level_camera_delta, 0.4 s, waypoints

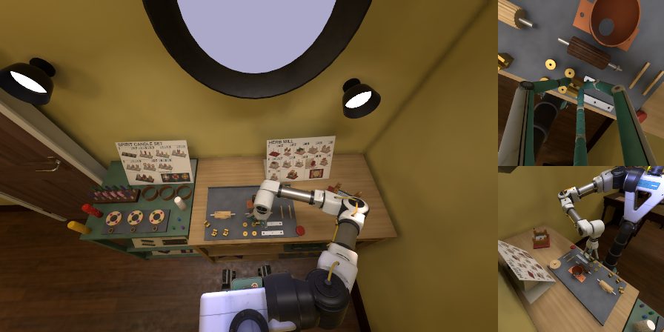R 60 1107 342, -1 100 0, 100 1 -5, 13, tips 0 -29 199, 6 1 199, -5 1 199. Base. Camera 1184, 0 84 54, 100 0 0

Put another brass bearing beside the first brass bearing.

R662471535500516500487t500513497i493491495m508491495 B500500500
